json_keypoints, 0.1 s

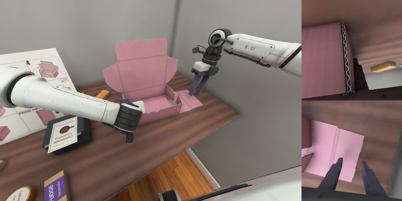R 523 -357 41, -1 9 -100, 22 -97 -9, 47. L 522 27 20, 78 10 -62, -12 99 1, 9. Base. Head -13 43. Camera 149 -19 388, 71 -16 -68, -22 -97 0
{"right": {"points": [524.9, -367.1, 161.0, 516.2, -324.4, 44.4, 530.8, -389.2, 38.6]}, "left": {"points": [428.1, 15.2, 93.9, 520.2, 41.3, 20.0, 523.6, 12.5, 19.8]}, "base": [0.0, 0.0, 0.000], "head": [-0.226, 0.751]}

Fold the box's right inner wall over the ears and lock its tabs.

{"right": {"points": [526.9, -366.0, 150.1, 518.0, -323.3, 33.4, 532.6, -388.0, 27.6]}, "left": {"points": [425.5, 16.4, 79.1, 521.9, 39.4, 10.6, 524.3, 19.5, 10.2]}, "base": [0.1, -0.1, 0.000]}
